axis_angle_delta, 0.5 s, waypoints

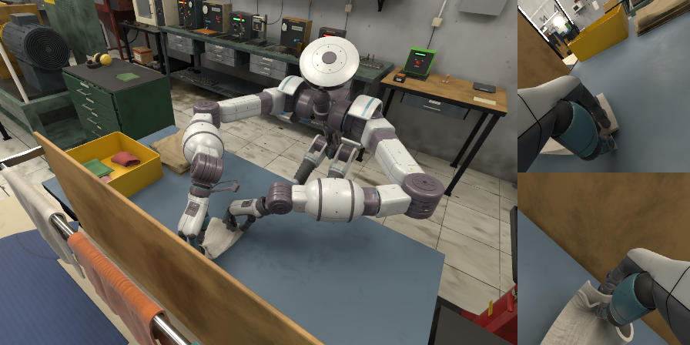R 983 15 112, 5 2 -100, 97 25 5, 0, tips 22 48 153, 33 67 155, 6 66 154. L 777 15 25, 6 -13 -99, -42 90 -14, 15, tips 22 -40 154, 30 -75 155, 6 -75 155. Base. Camera 1312 462 825, -65 -45 -61, -60 80 5

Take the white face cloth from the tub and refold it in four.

right position: -3.4 -0.2 1.3; rotation: -0.29 0.96 -0.01 3.5; thumb: 0.3 3.0 -1.3; index: -0.4 -1.9 -0.8; middle: 0.1 -1.0 -0.5
left position: -0.1 0.0 -0.5; rotation: 0.17 0.98 0.06 0.2; gripper: 2.0; thumb: 0.0 0.5 0.1; middle: 0.0 0.0 0.0
base: 0.0 0.0 0.0
